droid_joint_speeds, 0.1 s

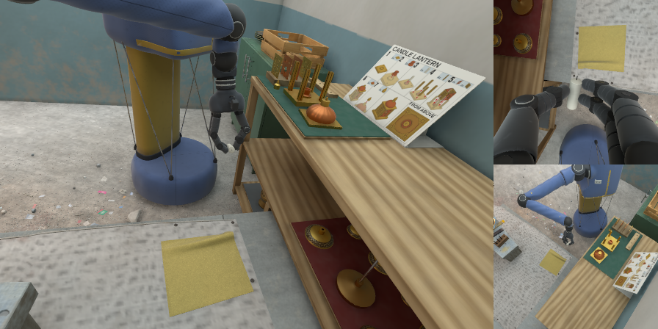R joints 78 72 -91 131 -80 -29 -78, 585 -433 747, 28 -12 -95, -69 -71 -11, 16, tips 0 -22 176, 15 19 178, -15 15 178. Torso joints 587. Camera 893 -1065 1191, -28 76 -59, 88 45 16

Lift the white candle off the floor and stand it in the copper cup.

[0.33, -0.16, -0.20, 0.01, -0.13, -0.24, 0.08, 0.99, 0.000, 0.000, 0.000, 0.000, 0.000, 0.000, 0.000, 0.000, 0.000, 0.005]
